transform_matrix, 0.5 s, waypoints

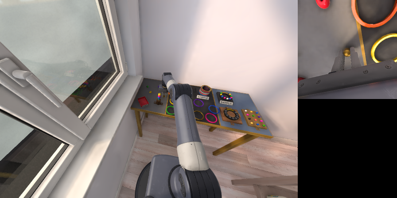R 700 169 22, -1 -1 -100, 1 -100 1, 17. Camera 18 171 733, 64 14 -75, 22 -98 0
matrix: 1.000 0.008 -0.007 0.700 0.008 -1.000 -0.010 0.169 -0.007 0.010 -1.000 0.022; gripper: 0.017

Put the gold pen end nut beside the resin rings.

matrix: 1.000 0.011 -0.008 0.701 0.011 -1.000 -0.011 0.168 -0.008 0.011 -1.000 0.017; gripper: 0.013
